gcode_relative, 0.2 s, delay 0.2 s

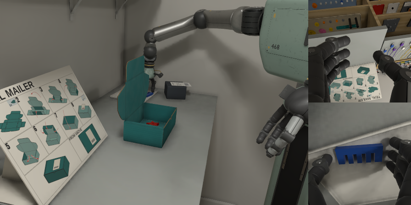R 339 -698 876, 0 0 -100, 83 55 0, 95, tips 0 -57 145, 23 55 146, 0 56 147, -23 55 147. L 448 268 1054, 42 -17 -89, 69 70 19, 39, tips 0 33 145, 23 -24 147, 0 -24 147, -23 -24 146. Base. Camera 918 638 1325, -40 -85 -33, -91 40 7

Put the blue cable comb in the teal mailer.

T1 G91 G1 X0.1 Y0.0 Z-2.6 A0.0 B0.0 C0.0 S95.8
T2 G91 G1 X0.0 Y0.4 Z-0.1 A0.0 B0.0 C0.0 S39.2
